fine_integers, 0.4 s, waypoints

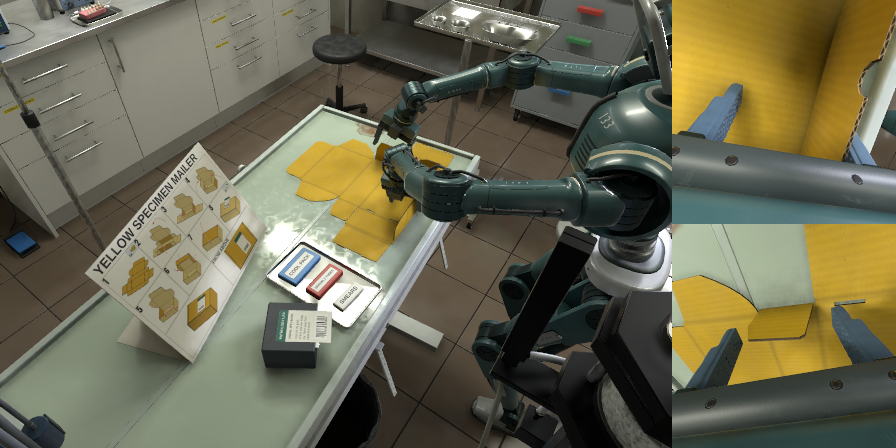R 638 -51 59, 26 2 -96, -96 1 -26, 90. L 500 101 20, -6 -31 -95, -100 -2 7, 79. Base. Camera 158 1011 909, 38 -59 -72, -84 -54 0
63803,-5054,5941,-20617,20739,-2506,9034,50027,10149,1973,20516,-19897,2541,7941,0,0,0

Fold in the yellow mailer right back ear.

62433,-5417,6170,-20848,20911,-2626,7898,49661,10216,443,20348,-19688,1968,7969,2,1,-1
